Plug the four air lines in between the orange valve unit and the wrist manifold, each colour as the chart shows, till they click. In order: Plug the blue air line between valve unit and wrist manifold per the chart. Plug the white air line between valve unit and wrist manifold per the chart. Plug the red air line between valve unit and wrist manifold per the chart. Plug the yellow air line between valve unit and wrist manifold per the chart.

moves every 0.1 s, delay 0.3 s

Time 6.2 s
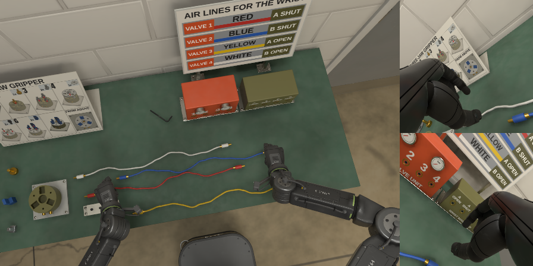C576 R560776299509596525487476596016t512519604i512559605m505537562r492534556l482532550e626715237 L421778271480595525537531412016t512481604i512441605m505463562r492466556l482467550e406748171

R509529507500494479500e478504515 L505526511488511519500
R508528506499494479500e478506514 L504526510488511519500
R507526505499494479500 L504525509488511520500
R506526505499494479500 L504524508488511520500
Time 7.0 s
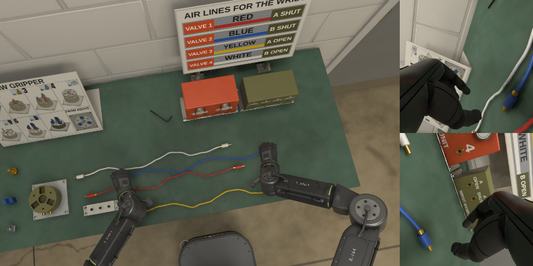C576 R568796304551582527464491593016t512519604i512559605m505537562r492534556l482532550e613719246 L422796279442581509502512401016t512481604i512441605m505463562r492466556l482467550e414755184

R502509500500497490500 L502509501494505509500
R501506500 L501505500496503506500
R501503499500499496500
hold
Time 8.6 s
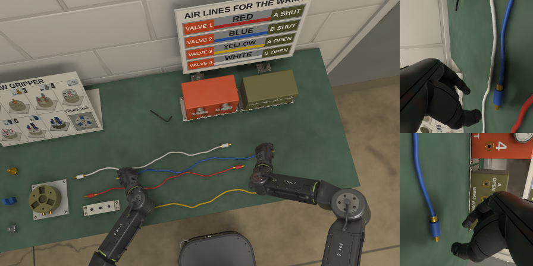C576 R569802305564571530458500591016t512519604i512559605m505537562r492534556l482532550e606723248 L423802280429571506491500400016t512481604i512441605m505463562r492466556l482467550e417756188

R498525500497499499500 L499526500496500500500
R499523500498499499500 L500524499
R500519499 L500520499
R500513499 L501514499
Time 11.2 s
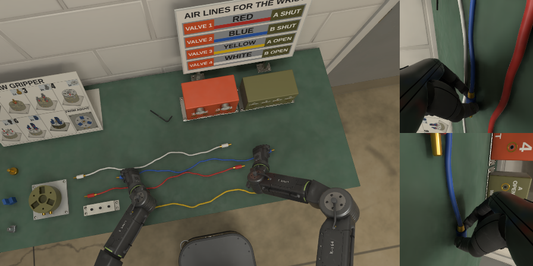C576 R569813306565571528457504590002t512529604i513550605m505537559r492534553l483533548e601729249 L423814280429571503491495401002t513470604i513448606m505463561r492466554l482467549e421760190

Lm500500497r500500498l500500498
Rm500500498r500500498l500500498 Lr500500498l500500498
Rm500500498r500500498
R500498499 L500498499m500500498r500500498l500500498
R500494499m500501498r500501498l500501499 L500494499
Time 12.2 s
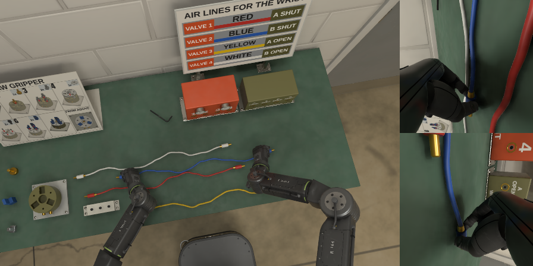C576 R569812306565571527457505590002t512529604i514550605m505538553r492535548l482534543e602727249 L422812281429571503491495401001t513469604i513448606m505463555r492466549l482467544e420759190

R498453504503491499500r499501499 L501452503502509502500i503515495
R498451504503489498500 L501451504502511503500t502486495
R497452503503487498500t502517493i502485494e518471494 L502452503502513503500t502484494i501516494r499499499l500499500
R497454502503487497500t502520492i502482493e518475493 L502454503502513504500t503481492i502519492
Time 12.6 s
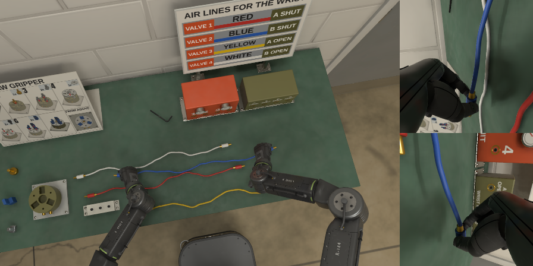C576 R568800307564570531453503588003t513528604i514550605m505538552r492535547l482535543e607719249 L423800282429570507486496401003t513471605i515449606m505462553r492465547l482466543e416755189

R497459502503487497500t503523490i503479491e519483491 L503459503501514504500t503484494i502517494
R497465501502487497500t503525489i505477489e518488489 L503464503501513504500t503482493i502519493
R497470501502488497500t502522491i504478490 L503470502501512503500t502486495i500514495
R497476500502490497500t501513495i502486495 L503475501501510503500
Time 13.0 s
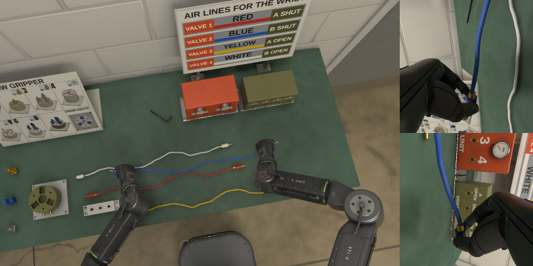C576 R567784309560567544440502580003t514529604i513550606m505538552r491536547l482535542e613711246 L423784284428566520471498404003t513470604i515449606m505462552r491464547l481465543e411748187

R498480500502492498500i502487496 L503481500500508502500
R498486500501494498500 L502486500500506502500
R499490500500495499500 L502490500500504501500
R499494500500497499500 L501493500500503501500
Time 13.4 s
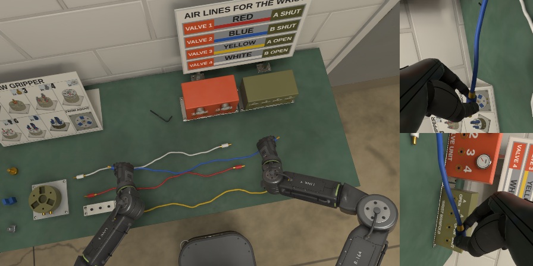C576 R566776310557564551432502573003t514528604i513550606m505538552r491536547l482535542e617708243 L424776285429564528461497408003t514470604i513448606m505462552r491464547l481465543e408744186

R500496499t500512496i502485495
hold
hold
hold
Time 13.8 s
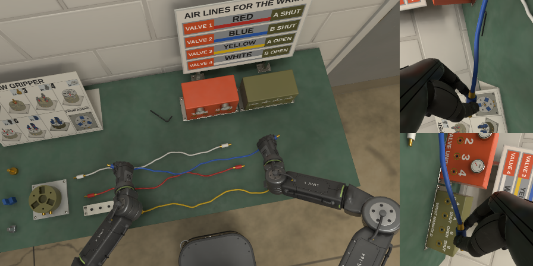C576 R565773310555563554428503569003t514529604i513551606m505538552r491536547l482535542e618707243 L425773285429563532456496410003t514470604i513448606m505462552r491464547l481465543e407742186

B501499500
B505492500
B512479500
B521466500
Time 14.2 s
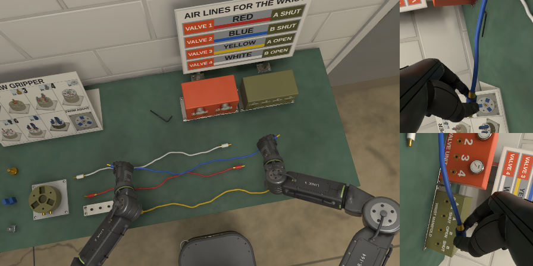C576 R565772310555563555428503569003t514528604i513551606m505538552r491536547l482535542e619707243 L425773285429563532456496410003t514470604i513448606m505462552r491464547l481465543e407742186

B527457500
B528454500
B525458500
B519468500
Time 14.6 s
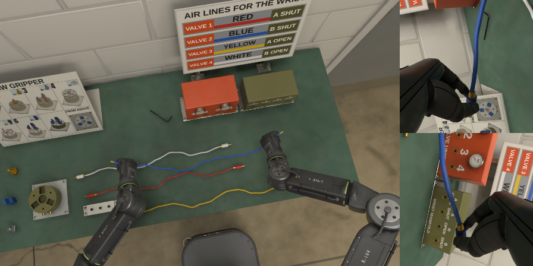C576 R572772316555563555428503569003t514528604i513551606m505538552r491536547l482535542e629707252 L432773292430563532456497410003t514470604i513448606m505462552r491464547l481465543e418742196

B511483500
hold
hold
hold
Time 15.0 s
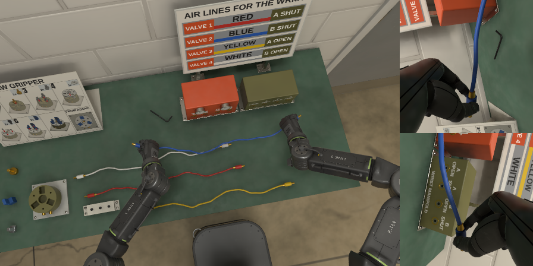C576 R589773330555564554428503569003t514528604i513551606m505538552r491536547l482535542e641706262 L448773306429563532456496410003t514470604i513448606m505462552r491464547l481465543e429742205

hold
hold
hold
hold
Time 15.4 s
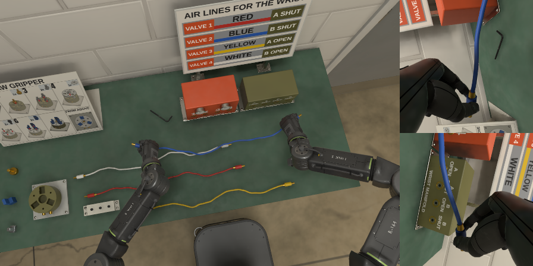C576 R586772329555563555428503569003t514528604i513551606m505538552r491536547l482535542e640707262 L446773304429563532456497410003t514470604i513448606m505462552r491464547l481465543e429742206

hold
hold
hold
hold
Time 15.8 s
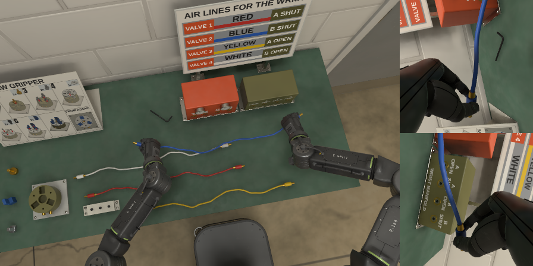C576 R587772330555563555428503569003t514528604i513551606m505538552r491536547l482535542e641707262 L447773305429563532456496410003t514470604i513448606m505462552r491464547l481465543e429742206

hold
Lt500486495
Rt499513496
hold
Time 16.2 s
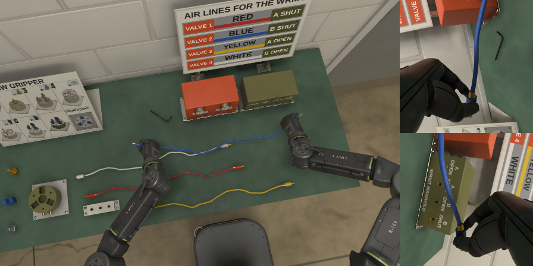C576 R587772330555563555428503569003t514528604i513551606m505538552r491536547l482535542e641707262 L447773305429563532456496410003t514470604i513448606m505462552r491464547l481465543e429742206

hold
hold
hold
hold
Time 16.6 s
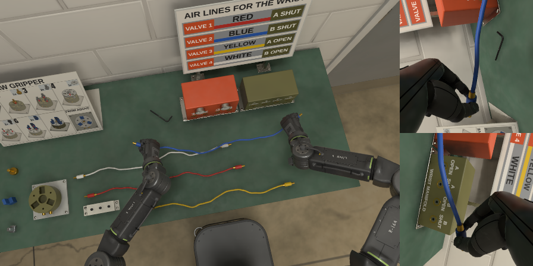C576 R587772330555563555428503569003t512528604i513551606m505538552r491536547l482535542e641707262 L447773305429563532456496410003t513470604i513448606m505462552r491464547l481465543e429742206

hold
R501498498500499500500 L503498498500501500500
R501496497501498500500 L505496498501502501500
R502494496501496499500 L510493497501504501500
R503491494502494499500 L514491496501506502500
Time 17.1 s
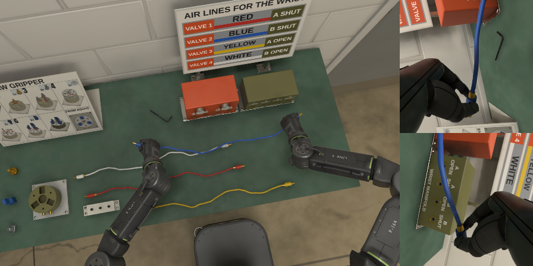C576 R587772330555563555428503569003t512528604i513551606m505538552r491536547l482535542e641707262 L447773305429563532456496410003t513470604i513448606m505462552r491464547l481465543e429742206

R505488493503492498500 L520488495502509502500
R507486491503489498500 L524486494502511503500
R508484489504487498500e525504480 L530483494503513504500
R509482487504485498500 L534482493503515504500
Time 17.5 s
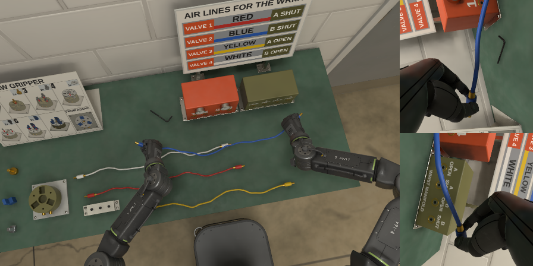C576 R588770328552561560423503564003t512528604i513551606m505538552r491536547l482535542e643706260 L452770304431561538450497414003t513470604i513448606m505462552r491464547l481465543e429742205

R509482487505484498500t503515495i503484494 L537481493504516504500
R509482487505483498500t503517493i504482492 L538481492504517504500
R509483487506483498500t503520492i504479491 L538483492504517503500
R509484487505483498500t503523490i502477489 L538484492504517503500t501483493i503518493
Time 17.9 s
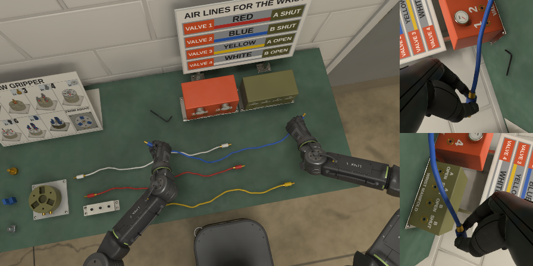C576 R590765325544558569415502553003t512528604i513551606m505538552r491536547l482535542e652706253 L461765303434557549438497421003t513470604i513448606m505462552r491464547l481465543e428741205

R509486487505483499500t505525489i501475487 L539486493504517503500t502480492i504521492
R510488488505483499500t507528486i505473485 L540487493504517503500t501482493i503518493
R510490488505483499500 L541490494504517502500t501486495i503514495
R510492488505483499500i506473486 L541492494504517502500
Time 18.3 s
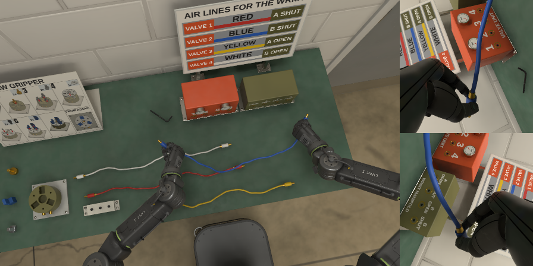C576 R592759321530552580406502534002t511529604i513550605m505538552r491536547l482535542e660706244 L475759301444552565424498436003t513470604i513449606m505462552r491464547l481465543e428741206

R510496489505483500500t505525489i505475488 L541496495504517501500
R509500490504483500500t503517494i503482493 L541500496504517501500
R509506492504483501500t503520492i504480492 L541506498504518501500e508505510
R508512495503483501500t502518493i503482493 L540512500503517500500
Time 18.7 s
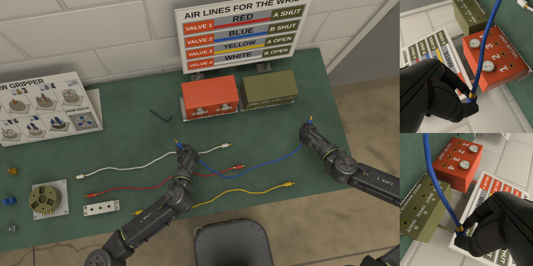C576 R595757319517548586402501518002t513529604i513550605m505538552r491536547l482535542e666708235 L487757300454548575414498449003t513470604i514448606m505462552r491464547l481465543e430742208

R507519499502485501500t501513495i502487495 L536519503502515500500t502485494i501516494
R506524502501487500500 L531525506501513500500t503482493i502519492
R504530506500489500500t501513496 L526530509501512500500t503478490i503523490
R503536510500490500500 L521536514500510499500t503475488i504525488
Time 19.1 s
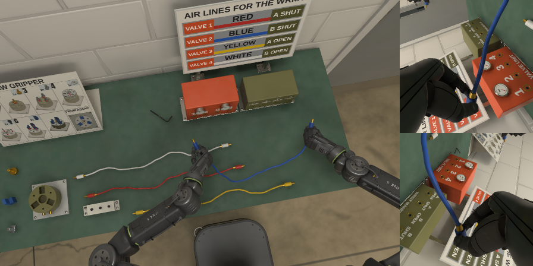C576 R597761317498544590400500498003t513529604i513551606m505538552r491536547l482535542e668711229 L501761300470545584406499467003t513470604i513448606m505462552r491464547l481465543e433744211

R502542515499492500500 L517541519499509499500t504473486i504527486
R500548521497494500500 L512547525497507498500t504472486i504529485
R498552527495495500500 L508552529495506498500
R495552532492496499500t502515495i503486495 L503552533492504498500
